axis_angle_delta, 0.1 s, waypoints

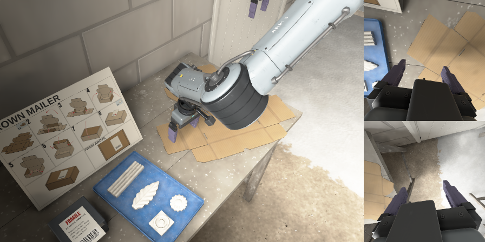R 527 -344 1004, 0 0 -100, 0 -100 0, 94. L 338 374 872, 12 0 -99, -5 -100 -1, 94. Base. Camera -89 857 1630, 45 -50 -74, -72 -69 3

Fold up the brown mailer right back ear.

right position: 0.0 0.0 0.0
left position: -3.4 2.3 0.1; rotation: -0.10 0.89 0.45 5.6
base: 0.0 0.0 0.0
